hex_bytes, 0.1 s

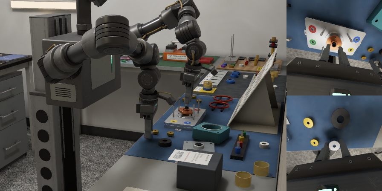R 20 536 1378, -1 100 1, -18 0 -98, 33. L 183 473 1589, -12 99 4, -34 -1 -94, 26. Base. Camera 566, 0 28 96, 100 0 0

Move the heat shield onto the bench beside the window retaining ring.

804805821800800800C018037FD82E80A7F67FFC2A800800800
